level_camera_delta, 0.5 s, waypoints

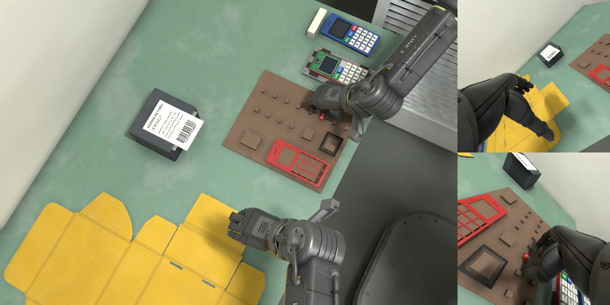R 105 1184 459, -1 100 1, -87 -1 50, 5, tips 14 27 91, 15 52 92, 6 37 62, -8 34 55, -18 33 50. L -30 999 168, 0 100 0, 88 0 -48, 81, tips 13 10 103, 18 -89 104, 3 -90 105, -11 -90 102, -24 -88 86. Camera 2010, -9 95 30, 100 9 0

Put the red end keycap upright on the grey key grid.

R497511496500500500501t501500500i500500500m500500500l500500500 L500500500
